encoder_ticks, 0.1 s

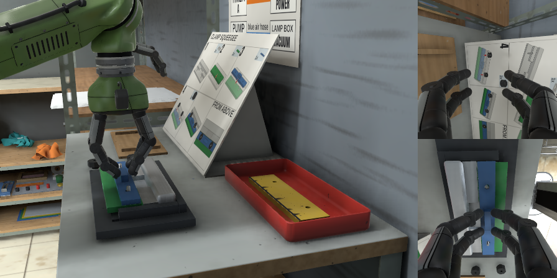R joints -15 -29 68 69 127 138 -35, 427 -108 932, 1 -1 -100, -100 4 -1, 11, tips 18 -13 146, 18 14 147, -18 13 146, -18 -13 146. L joints 10 -25 48 97 154 89 -39, 560 279 1022, 69 12 -71, 72 -9 68, 55, tips 18 35 146, 18 -35 147, -18 -35 146, -18 35 147. Torso joints 791. Base. Camera 330 -816 1155, 32 91 -25, 94 -33 -2
1880,1720,2825,2829,3495,3616,1646,11,18,-13,146,18,14,147,-18,13,146,-18,-13,146,2157,1759,2591,3153,3796,3063,1609,55,18,35,146,18,-35,147,-18,-35,146,-18,35,147,791,0,0,2048

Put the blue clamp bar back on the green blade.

1873,1712,2869,2812,3467,3654,1602,25,18,-21,146,18,23,147,-18,21,146,-18,-21,146,2157,1758,2591,3154,3796,3063,1609,55,18,35,146,18,-35,147,-18,-35,147,-18,35,147,791,0,0,2048
